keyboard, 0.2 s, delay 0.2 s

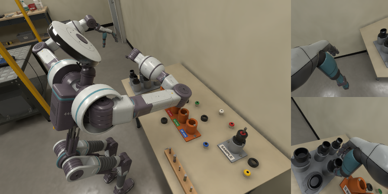R -72 755 1132, 0 100 0, 62 0 78, 54, tips 22 20 153, 34 94 155, 9 94 154. L -394 586 1423, 0 100 0, -75 0 -66, 119, tips 22 14 152, 30 -130 154, 6 -130 154. Camera 916, -7 68 73, 99 10 0

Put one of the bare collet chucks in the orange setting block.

R> f8 x13 thumb 0 4 0 index 0 -2 -1 middle 0 -1 -1
